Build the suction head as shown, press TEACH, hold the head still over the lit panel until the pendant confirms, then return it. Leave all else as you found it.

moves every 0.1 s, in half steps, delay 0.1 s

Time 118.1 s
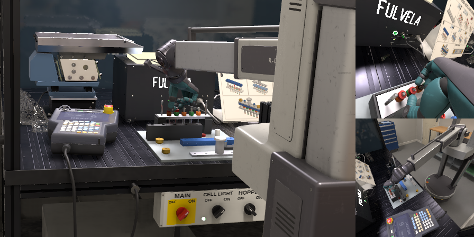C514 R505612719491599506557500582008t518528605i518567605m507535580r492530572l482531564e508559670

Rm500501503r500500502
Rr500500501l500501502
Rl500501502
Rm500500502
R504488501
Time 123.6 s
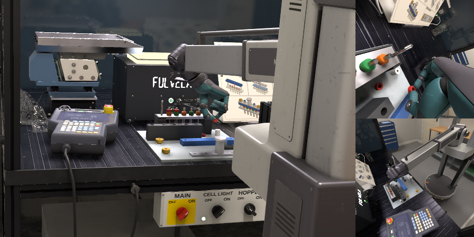C514 R535615708518595474583500556000t518536605i519557604m507531572r492528566l484531557e515562680

R470472527500462502500m500501498r500500497
R470472527500464500500
R470470527502464500500
R470472527502462500500
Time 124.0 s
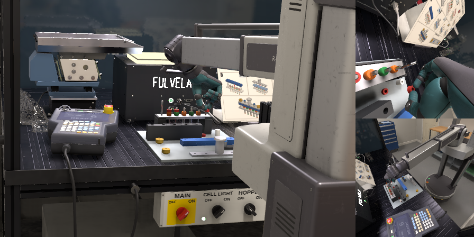C514 R529608713524595479564501577000t518536605i520557604m507532570r492528565l484531556e512556678

R472472527502462502500
R472474527500464502500
R475484526500464502500
R477500522502468500500
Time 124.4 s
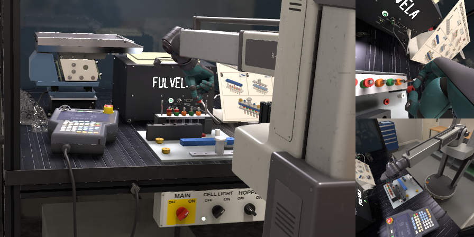C514 R523602719528595487541501591000t518536605i520557604m507532570r492528565l484531556e511551677

R484516517502476500500
R490530510
R497530506
hold
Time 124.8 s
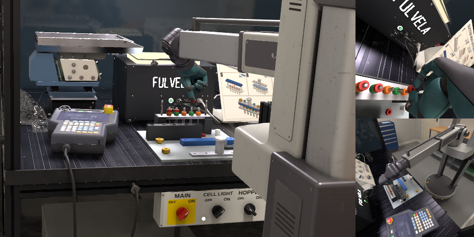C514 R518605723530595492525500597000t518536605i520557604m507532570r492528565l484531556e511553677

hold
hold
R502502500
R500504500
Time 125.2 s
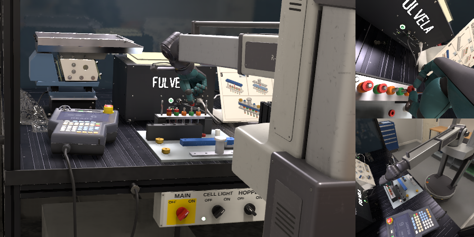C514 R518607723530595492525500597000t518536605i520557604m507532570r492528565l483531556e511555677

R500504500
R500504500
R502506500
R502508500
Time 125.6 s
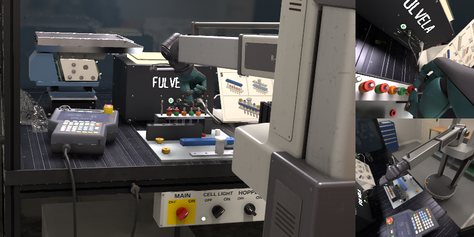C514 R518608723530595492525500597000t518536605i520557604m507532570r492528565l484531556e510556677

R502508500
R502508500
R502508500
R502508500
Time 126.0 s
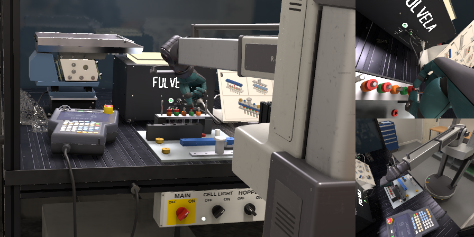C514 R518610723530595492525500597000t518536605i520557604m507532570r492528565l484531556e510557677

R502508500
R502508500
R502506500
hold
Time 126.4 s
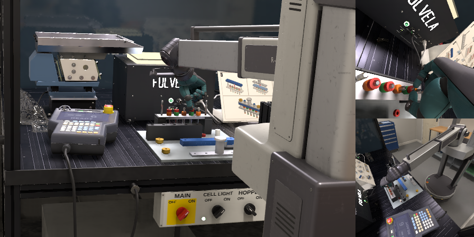C514 R518612723530595492525500597000t518536605i520557604m507532570r492528565l484531556e510559677

hold
hold
Rt500503498i500496497r500500499
Rt500499500i500499500r500500501l501500500
Ri500501500r499500500l500500499
